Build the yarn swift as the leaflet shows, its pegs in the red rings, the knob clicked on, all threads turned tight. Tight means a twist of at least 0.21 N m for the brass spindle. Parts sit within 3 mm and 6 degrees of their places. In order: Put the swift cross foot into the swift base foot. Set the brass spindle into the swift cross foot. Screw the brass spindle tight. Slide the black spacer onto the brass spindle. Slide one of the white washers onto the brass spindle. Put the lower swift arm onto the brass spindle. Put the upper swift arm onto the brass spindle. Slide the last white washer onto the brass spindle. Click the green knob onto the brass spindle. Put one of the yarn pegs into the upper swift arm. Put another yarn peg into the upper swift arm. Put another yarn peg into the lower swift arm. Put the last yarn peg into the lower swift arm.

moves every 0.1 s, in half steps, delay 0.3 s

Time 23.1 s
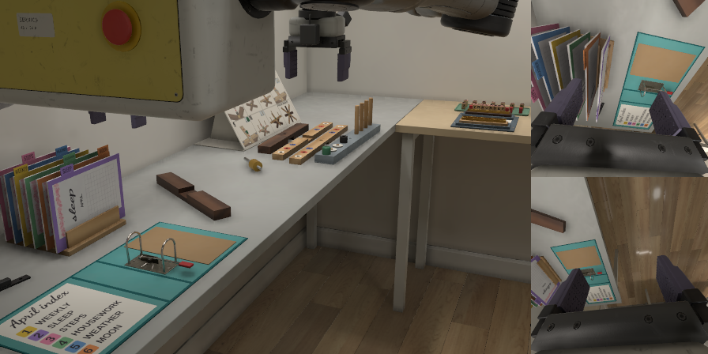C519 R523552535500600500590500457094e578514475 L422576550500600500590500457094e357557509

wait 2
R500502500e500498500 L500502500e500496498
Re500494498 Le499490494
Re500492498 Le499486492
Re500490498 Le498482490
Re499486496 Le498478490
Re499482496 Le498474488
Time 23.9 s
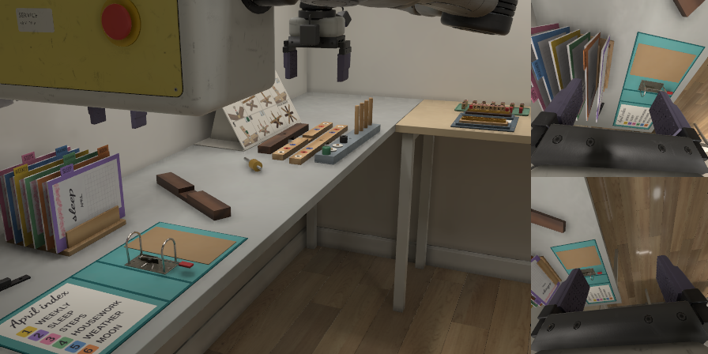C519 R523552535500600500590500457094e578514475 L422576550500600500590500457094e357556508

Re497482496 Le498472486
Re497482496 Le500470486
Re497480496 Le500468486
Re497480496 Le500468488
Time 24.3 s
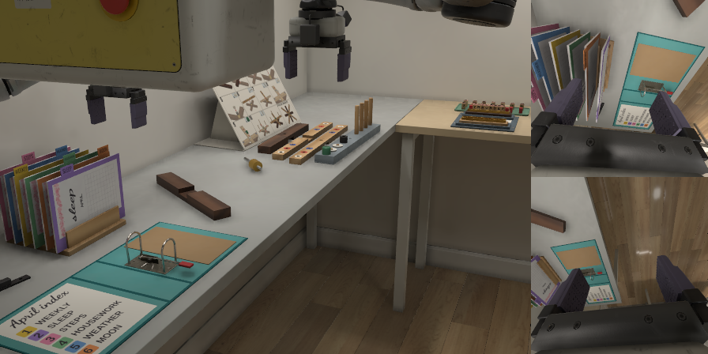C519 R523552535500600500590500457094e578511475 L422576550500600500590500457094e357551506

Re495480497 Le500468488
Re495480497 Le502468488
Re495478497 Le504468487
Re495476497 Le504468487
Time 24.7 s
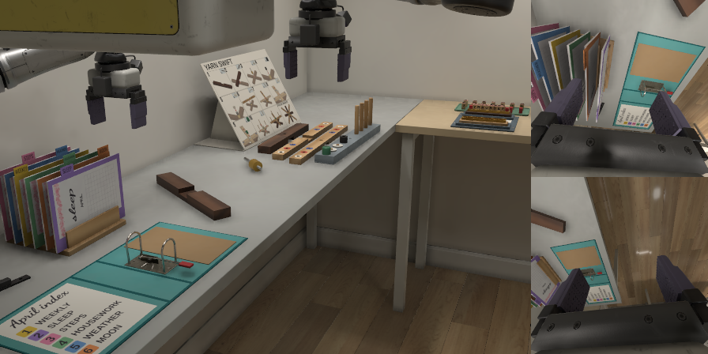C519 R523552535500600500590500457094e577507474 L422576550500600500590500457094e357545503

Re495478497 L500500500e504470489
Re495482497 Le503474491
R500498500e495486497 Le503480493
Re498488498 L500498500e501484496
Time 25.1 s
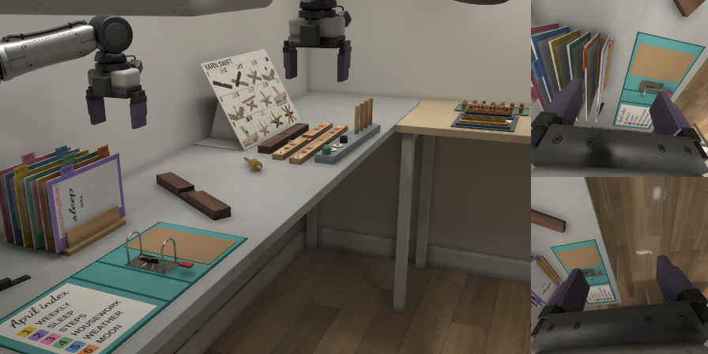C519 R523552535500600500590500457094e576502473 L422576550500600500590500457094e357538501

Re498490498 Le501488496
hold
hold
hold
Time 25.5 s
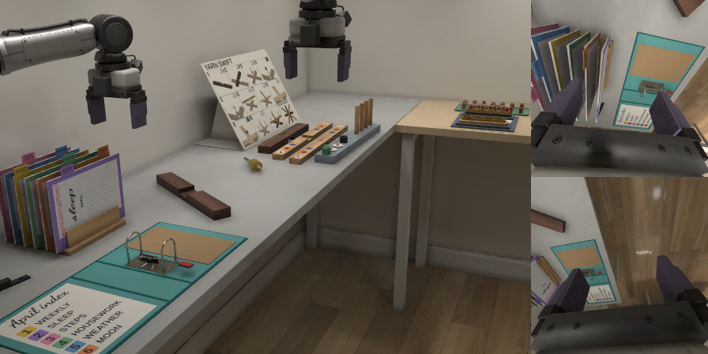C519 R523552535500600500590500457094e575499473 L422576550500600500590500457094e358534500

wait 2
R500498498500500500466 L502498498
R505502493500502500500 L507498491
R512506484500506500500 L515498479
R523512466500514500500 L528496459
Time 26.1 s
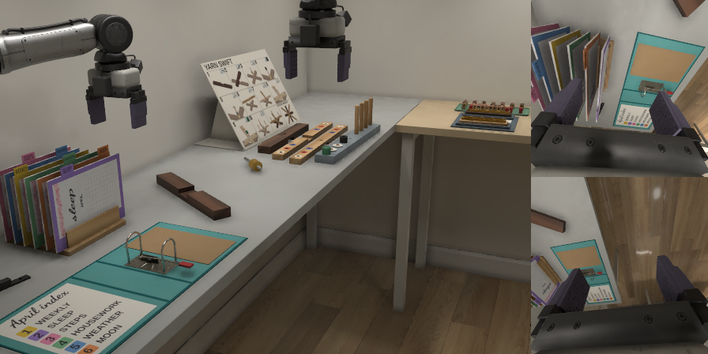C519 R523552535500600500590500457094e575498473 L422576550500600500590500457094e358533499

R535516450500520500500 L542492441
R546522432500526500500 L557490425
R555526421500530500500 L564490413
R558528414498532500500 L560490418
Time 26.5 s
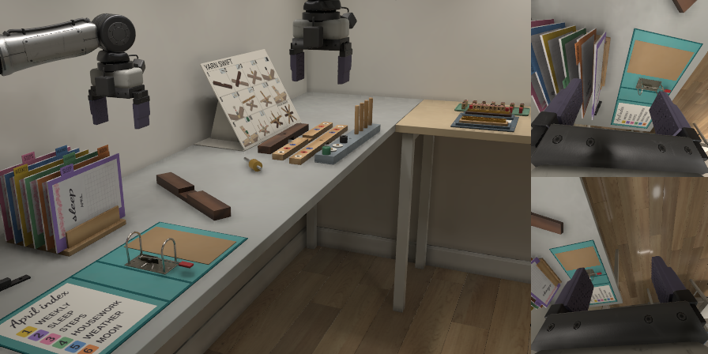C519 R525553532500600500588500453077e578499469 L425576546500600500590500457094e359534498

R558528414500532500500e552504413 L550492430
R558528416500532500500e549498412 L535492454
R560530414500532500500 L522496470e510504502
R559532412498532500500 L508498487e502498510
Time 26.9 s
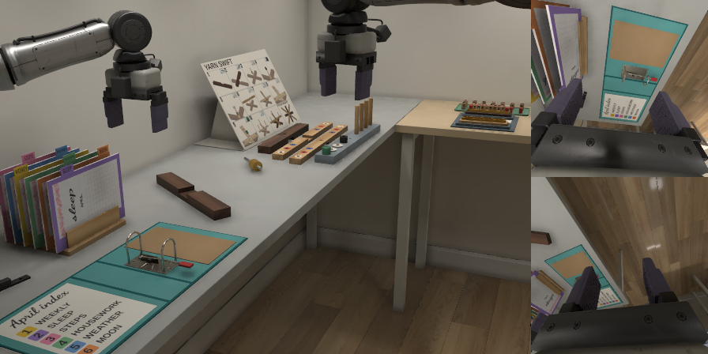C519 R536558516500600500576500436060e589503454 L437573529500600500590500457094e365540494

R558530414498532500500
R558528414500534500500 L502500500
R558526418500532500500
R550524428500528500500
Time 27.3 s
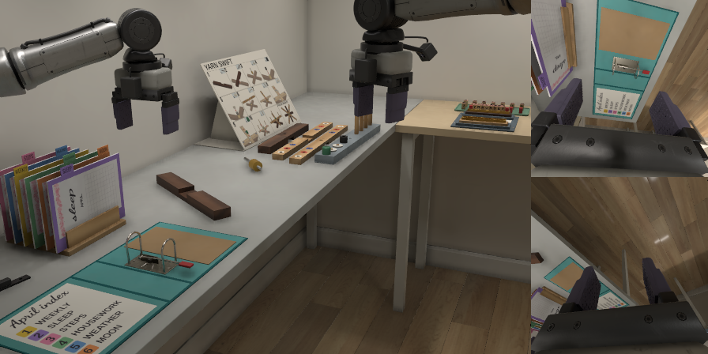C519 R548565498500600500559500420060e598502435 L442572522500600500590500457094e368542494

R540520441500522500500
R526514460500516500500
R518508475
R509502491500504500500
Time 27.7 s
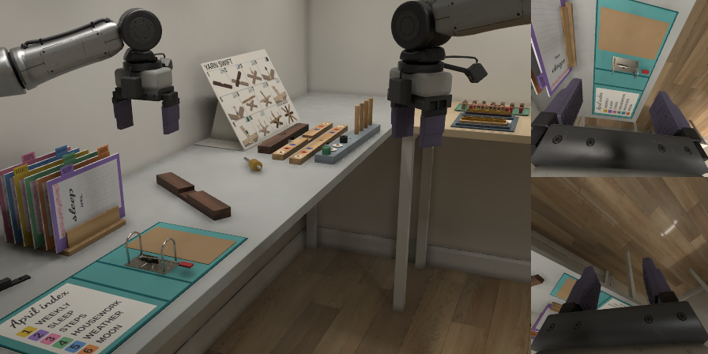C519 R560570481500600500539500408060e603501416 L443572522500600500590500457094e368542494

hold
hold
hold
B502500503
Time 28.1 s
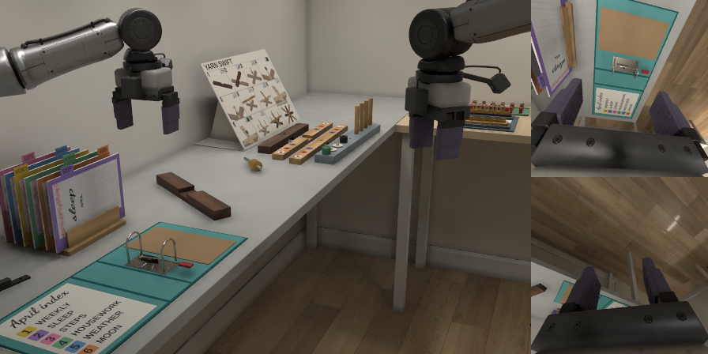C519 R564572475500600500532500405060e604499409 L443572522500600500590500457094e368542494

B505500510
B510500517
B515500524
B519499531
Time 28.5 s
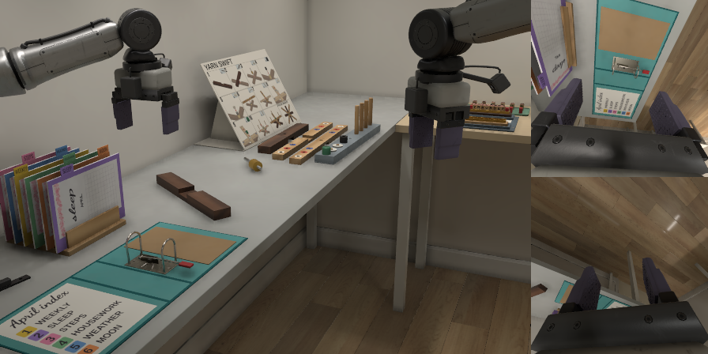C519 R564572476500600500532500405060e605499409 L442572522500600500590500457094e368542494

B523499538
B528498544
B532497550
B537495556
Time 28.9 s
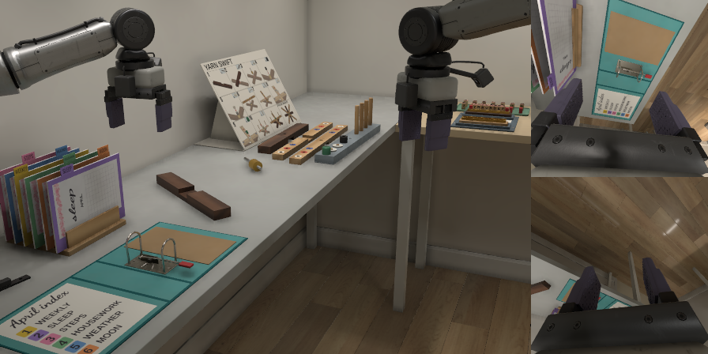C519 R563572490500600500540500408060e608499424 L438572527500600500593500464094e366542493

B541493562
B546490566
B549486571
B553483575
